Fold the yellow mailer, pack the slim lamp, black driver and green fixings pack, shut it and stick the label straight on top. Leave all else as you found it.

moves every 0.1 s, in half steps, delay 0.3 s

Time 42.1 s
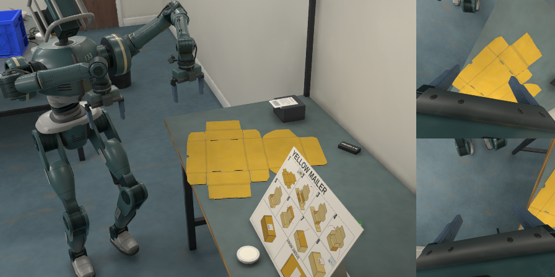C531 R400714639500600500581500558110e326671629 L470720698500600500581501559110e454653770

B563475584
B563475583
B561476582
B559477579
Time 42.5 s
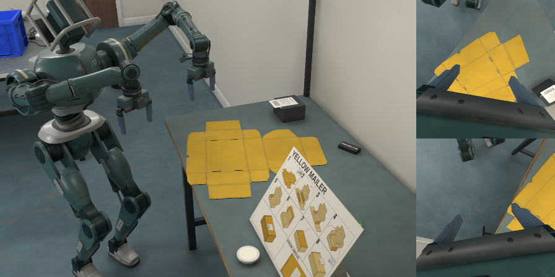C531 R429714631500600500566500575110e359671605 L484720704500600500565501576110e452653771

B556478576
B552479570
B547480564
B542482557
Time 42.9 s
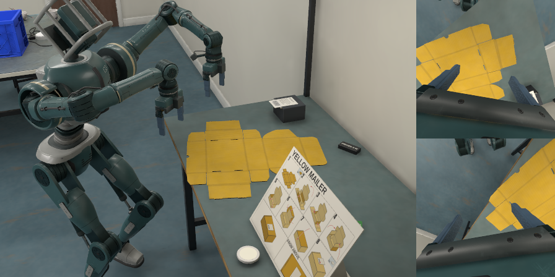C531 R460714630500600500546500589110e399671588 L496720714500600499545501589110e449653771

B536485549
B529487540
B522490530
B515493520
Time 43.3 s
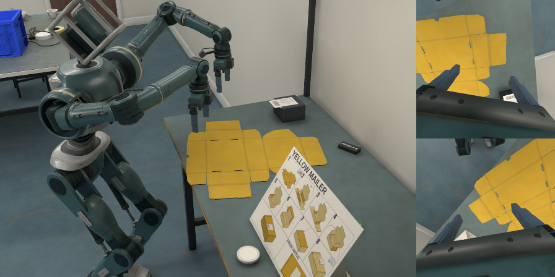C531 R485714634500600500528500596110e433671582 L504720724500600499528501596110e447653771

B507497510
hold
hold
hold
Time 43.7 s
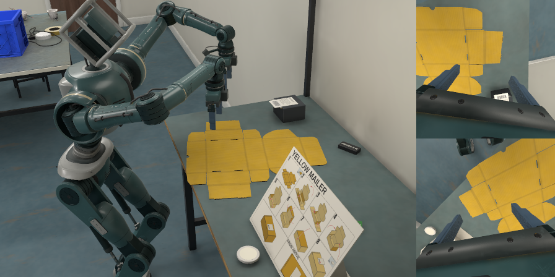C531 R497714639500600500519500598110e450671581 L508720730500600499518501598110e446653771

hold
hold
hold
hold
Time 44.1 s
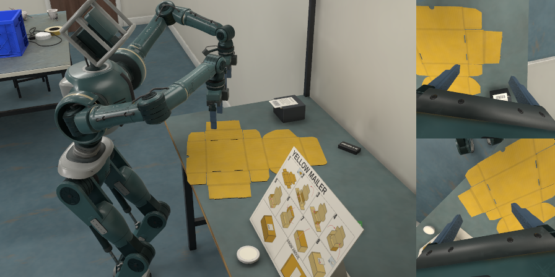C531 R497714639500600500518500598110e450671581 L507720730500600499518501598110e446652771

L502500502500500498500
L505498508502500496500
L509496515501500492500
L516494523503500486500
L520492528504500482500
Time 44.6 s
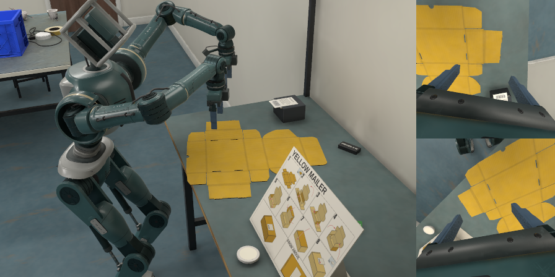C531 R497714639500600500518500598110e451671581 L508720730501600500518500598110e446653771

L525488534504500478500
L527486538504502474500
L532482544505502469500e468504525
L534478545507504467500e466506525
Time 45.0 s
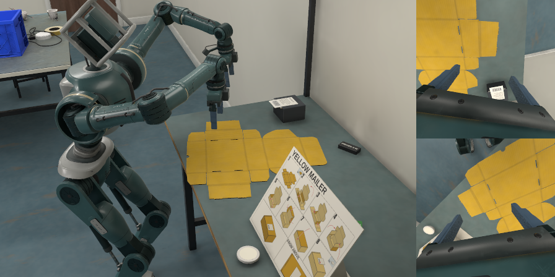C531 R497714639500600500518500598110e451671581 L511718735511599502518496598110e443653774

L536474545507506463500e462512529
L536470543507506459500e461518533
L538464541506508457500e459524536
L537458533506512455500e459530536
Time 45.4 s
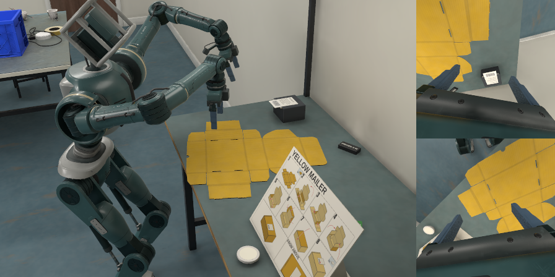C531 R497714639500600500518500598110e451671581 L518714744533594505518488598110e437654779

L534454523508516451500e459536536
L531446513508518449500e461542535
L528440502508522447500e465548533
L525436490507524445500e470552529
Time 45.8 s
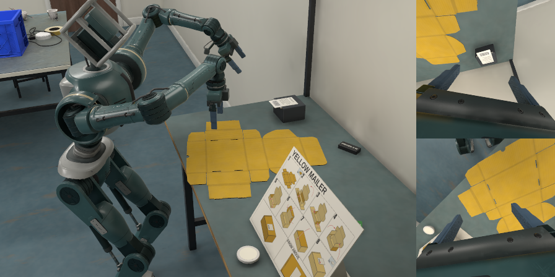C531 R497714639500600500518500598110e451671581 L526707752561579505520478595110e429659786

L525432484509526443500e476554524
L523428484511526443500e484554519
L521428486511524443500e487552517
L519434486513524445500e495550512
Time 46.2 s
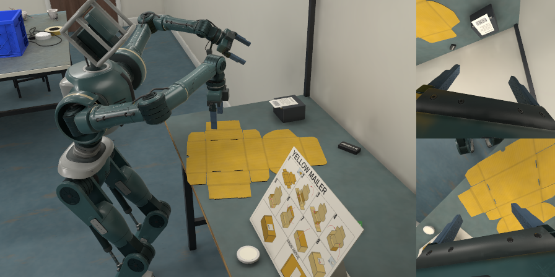C531 R497714639500600500518500598110e451671581 L531694751587550497524464590110e421669793

L515442485516526449500e497548510
L508454477520528452500e501548508
L499466464524532456500
L492482451529534461500
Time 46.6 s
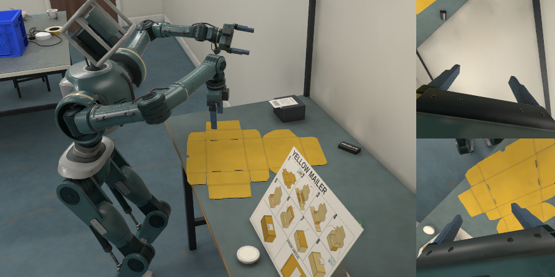C531 R497714639500600500518500598110e451671581 L536680748598513482522447582110e418679796

L487500437533538465500
L482518427538540469500
L475534422542542472500
L471552416544542478500
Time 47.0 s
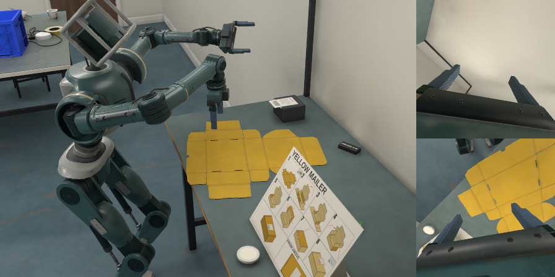C531 R497714639500600500518500598110e451671581 L535674739591489459521427565110e419689798

L469568416549542484500
L469584420553540488500
L468596428555540489500
L469604438558538493500e533518487
